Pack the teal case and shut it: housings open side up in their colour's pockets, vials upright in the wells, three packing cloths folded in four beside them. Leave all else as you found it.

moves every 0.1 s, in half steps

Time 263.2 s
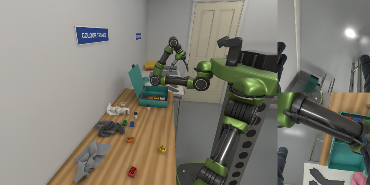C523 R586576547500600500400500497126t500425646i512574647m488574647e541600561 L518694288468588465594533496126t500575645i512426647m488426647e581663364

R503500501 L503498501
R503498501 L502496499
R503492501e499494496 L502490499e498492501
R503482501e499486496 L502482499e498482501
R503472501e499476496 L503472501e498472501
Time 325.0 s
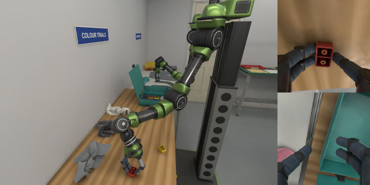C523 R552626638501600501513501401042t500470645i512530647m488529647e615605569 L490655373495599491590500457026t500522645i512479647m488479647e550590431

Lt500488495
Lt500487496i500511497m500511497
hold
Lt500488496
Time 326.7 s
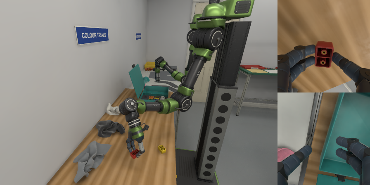C523 R552626638501600501513501401042t500470645i512530647m488529647e615605569 L494641389496600496559499420025t500521645i512479647m488479647e563598443

L516478564507546489500
L520482576504546492500
L525486584503546495500
L527488592502548499500
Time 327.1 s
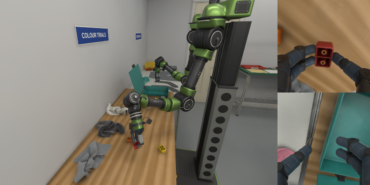C523 R552626638501600501513501401042t500470645i512530647m488529647e615605569 L497638401500600499535499406025t500521645i512479647m488479647e569601449

L528490596500548500500
L529492598500548500500
L527492596500548500500
L527492596502548499500
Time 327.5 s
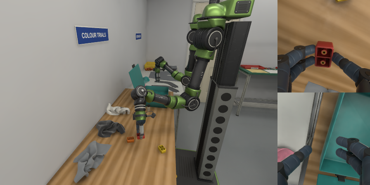C523 R552626638501600501513501401042t500470645i512530647m488529647e615605569 L501636416500600499511499401025t500521645i512479647m488479647e581604455

L526492595502548499500
L528492596502548499500
L528490596503548501500
L528490596503548501500
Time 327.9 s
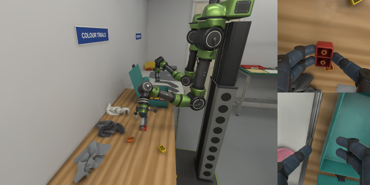C523 R552626638501600501513501401042t500470645i512530647m488529647e615605569 L506635434500600499479499402025t500521645i512479647m488479647e592605458

L528492596503548501500
L528492596500548500500
L532492599502548499500
L538494605502548499500
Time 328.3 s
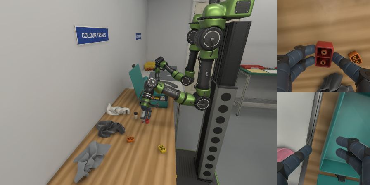C523 R552626638501600501513500401042t500470645i512530647m488529647e615605569 L511633451500600499452499412025t500521645i512479647m488479647e601605458

L544496612502548499500
L550496618502548499500
L553496622502548499500
L556496623502548499500
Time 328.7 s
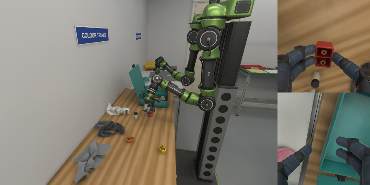C523 R552626638501600501513500401042t500470645i512530647m488529647e615605569 L518633471500600499429499430025t500521645i512479647m488479647e607604453

L558498622502548499500
L556498623502548499500
L557498625504548499500
L557496625504548499500
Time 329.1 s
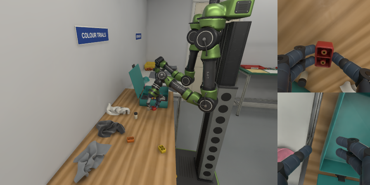C523 R552626638501600501513500401042t500470645i512530647m488529647e615605569 L528632492499600498412499453025t500521645i512479647m488479647e606604448

L557496625504548499500
L556496623504546499500
L556498623505546496500
L556498623508544493500
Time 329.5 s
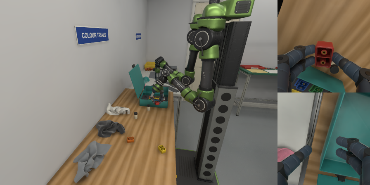C523 R552626638501600501513500401042t500470645i512530647m488529647e615605569 L537632513499600500402499479025t500521645i512479647m488479647e600604449

L556498623512544490500
L556500623513542489500
L556502623513542489500
L554510617512540490500
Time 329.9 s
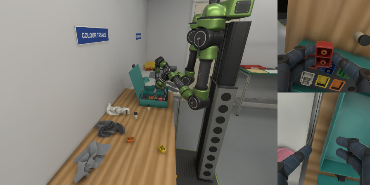C523 R552626638501600501513500401042t500470645i512530647m488529647e615605569 L546632532504600504400504502025t500521645i512479647m488479647e595605457

L548522604510536493500
L535540569508524493500
L519552534505512496500
L509542508t500489497i500512496m500512496
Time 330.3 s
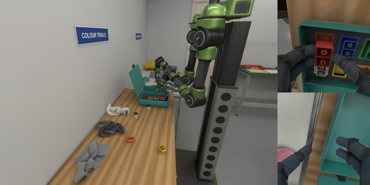C523 R552626638501600500513500401042t500470645i512530647m488529647e615605569 L554637548510599507403508521025t500521645i512479647m488479647e593605462

hold
L501506497
hold
hold
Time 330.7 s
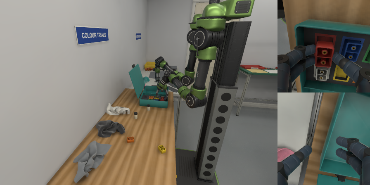C523 R552626638500600501513500401042t500470645i512530647m488529647e615605569 L554641549510599508403508522025t500522645i512480646m488480646e593605461

hold
hold
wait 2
L501498496
hold
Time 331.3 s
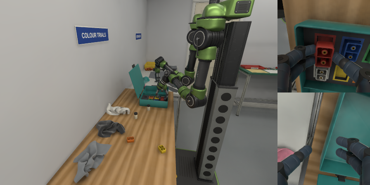C523 R552626638500600500513500401042t500470645i512530647m488529647e615605569 L554641549510599508403508522025t500522645i512480646m488480646e593605461

hold
hold
L502504499
L502508499
L502516499
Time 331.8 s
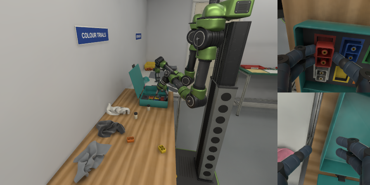C523 R552626638500600500513500401042t500470645i512530647m488529647e615605569 L554642549510599508403508522025t500522645i512480646m488480646e593605461

L504520499
L504522499
L504522499
L501518497
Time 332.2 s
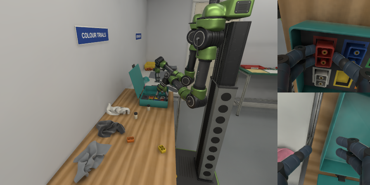C523 R552626638501600500513500401042t500470645i512530647m488529647e615605569 L554645549510599508403508522025t500522645i512480646m488480646e594605460

L501514497
L501508497
hold
hold
L499502498t500494498i500505498m500505498
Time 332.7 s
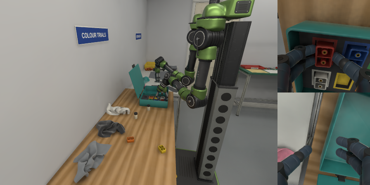C523 R553626638500600500513500401042t500470645i512530647m488529647e615605569 L554647549510599508403508522025t500522645i512480646m488480646e594605460

Lt500499500i500500501m500501500
Lt500502500i500499500m500499500
Lt500504500i500498500m500498500
hold
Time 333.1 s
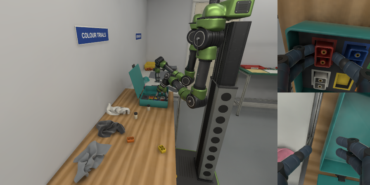C523 R552626638500600500513500401042t500470645i512530647m488529647e615605569 L554647549510599508403508522027t500522645i512477647m488478647e594605460

Li500499499
Lt500503501m500499500
Lt500503501
Lt500504501
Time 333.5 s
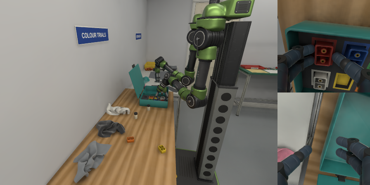C523 R552626638501600500513500401042t500470645i512530647m488529647e615605569 L554647549510599508403508522030t500524645i512476646m488476647e594605460

hold
L499502498t500504501
Lt500504501
hold
Lt500504501
hold
Lt500505501
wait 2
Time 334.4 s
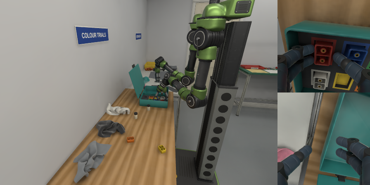C523 R553626638500600500513500401042t500470645i512530647m488529647e615605569 L554647549510599508403508522032t500525645i512476646m488476647e594605460

L499480498499502498500t500504502
L494456495499500498500
L486430483499494498500t500501501
L478420465500486500500t500497499
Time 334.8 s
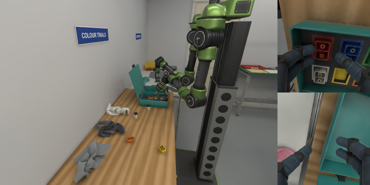C523 R552626638501600500513500401042t500470645i512530647m488529647e615605569 L553641548511599508403509521036t500529647i512476646m488476647e593605461

L467438435496474501500
L456466409495462504500
L451488392492456502500i500500501
L449496386493452504500
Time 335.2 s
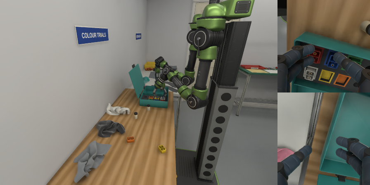C523 R553626638500600500513500401042t500470645i512530647m488529647e615605569 L546633535508599508400508502033t500526646i512476646m488476647e595605457

L449496386493452504500
L451498386491452505500
L449498386491452505500
L449498386490452503500
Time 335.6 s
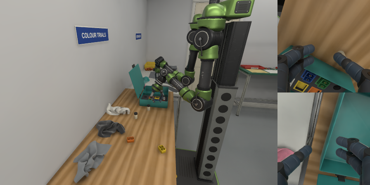C523 R552626638500600500513500401042t500470645i512530647m488529647e615605569 L537633516505600506404506474033t500526646i512476647m488476647e599605451

L449498386491452505500
L450498388491452505500
L448498389493452504500
L447500393492452502500
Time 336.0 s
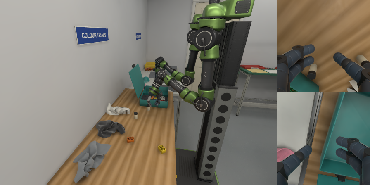C523 R552626638500600500513500401042t500470645i512530647m488529647e615605569 L528633497502600503415503448033t500526646i512476647m488476647e603604451

L446504397494452502500
L446508402496452501500
L444510404498452501500
L443510407498452501500
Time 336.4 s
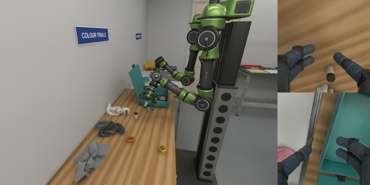C523 R552626638500600500513500401042t500470645i512530647m488529647e615605569 L518634480501600502433502426033t500526646i512476647m488476647e602605454

L441508408498452501500
L441510408496452501500
L441510408497452503500
L443510407498452501500
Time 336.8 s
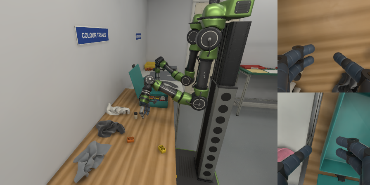C523 R552626638500600501513500401042t500470645i512530647m488529647e615605569 L509635466501600501453501412033t500526646i512476647m488476647e595605458

L443510407498452501500
L443510407498452501500
L444510409498452501500
L444510409498452501500
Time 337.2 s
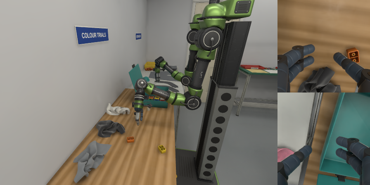C523 R552626638500600501513500401042t500470645i512530647m488529647e615605569 L498637449500600501484501401033t500526646i512476647m488476647e584604459

L444518411499452503500
L448530416498454507500
L458542436499462509500
L473548456499472509500
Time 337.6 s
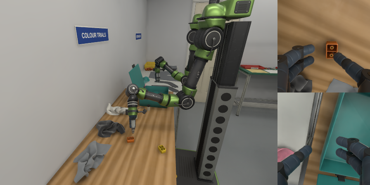C523 R552626638501600501513500401042t500470645i512530647m488529647e615605569 L488642435498600501511501401033t500526646i512476647m488476647e572602457

L486536477498484507500
hold
hold
hold
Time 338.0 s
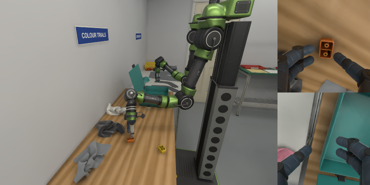C523 R552626638500600501513500401042t500470645i512530647m488529647e615605569 L486647432495600500518501402033t500526646i512476647m488476647e571602456

hold
hold
L501502497t500503500i500496500m500496500
L499508496501502497500t500504500
L498514492502502493500m500496500
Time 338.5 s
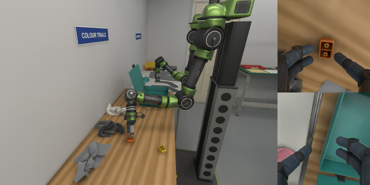C523 R552626638501600501513500401042t500470645i512530647m488529647e615605569 L486647431495600500518500402037t500528646i512474647m488474647e571602456

L495518491501502491500
L497522490
L498524494
L501524497499500498500
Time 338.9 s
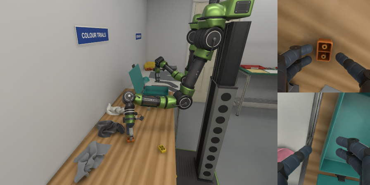C523 R552626638501600501513500401042t500470645i512530647m488529647e615605569 L485651430499600500517500401041t500530646i512472647m488472647e569602456

L502524499
L502520499
L502516499
hold
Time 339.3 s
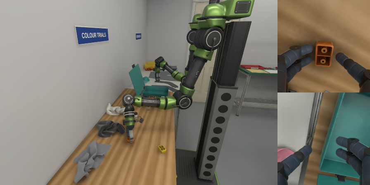C523 R552626638500600501513500401042t500470645i512530647m488529647e615605569 L485655430500600500517500401041t500530646i512472647m488472647e568601456

L502504499
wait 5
L503498501
hold
hold
hold
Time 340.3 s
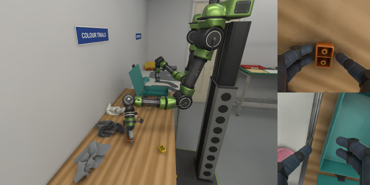C523 R552626638501600501513500401042t500470645i512530647m488529647e615605569 L485655430500600500517500401041t500530646i512472647m488472647e569601456

Lt500496500i500505500m500505500
Lt500495500i500506500
Lt500495500m500505500
Lt500495500i500506500m500505500
Lt500495500i500506500m500505500
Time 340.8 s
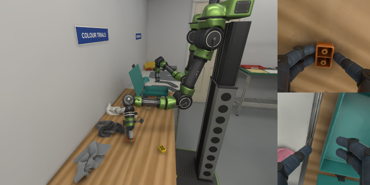C523 R552626638501600501513500401042t500470645i512530647m488529647e615605569 L485655430500600500517500401030t500525646i512478647m488477647e569601456

Lt500495500i500506500m500505500
Lt500500499i500501499m500506500
Lt500495498i500505498m500504499
Lt500490496i500509496m500507497
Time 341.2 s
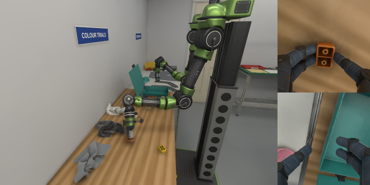C523 R552626638501600501513500401042t500470645i512530647m488529647e615605569 L485655430500600500517500401027t500524646i512480647m488480647e569601456

Lt500485495i500511496m500508496
Lm500509497
Lm500509497
hold
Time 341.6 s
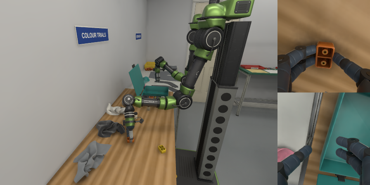C523 R552626638501600501513500401042t500470645i512530647m488529647e615605569 L485655430500600500517500401025t500522645i512481647m488480646e569601456

hold
L504478501500500506500
L508456504499504511500
L514438519499514511500
L522436537500526506500
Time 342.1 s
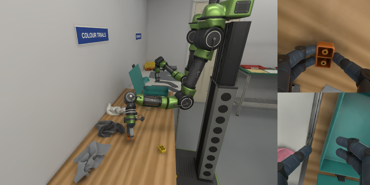C523 R552626638501600501513500401042t500470645i512530647m488529647e615605569 L486651431496600500516500401025t500522645i512481647m488480646e572602456

L528444554500536500500
L531454564499542496500
L532460567498546494500
L531462570500546494500
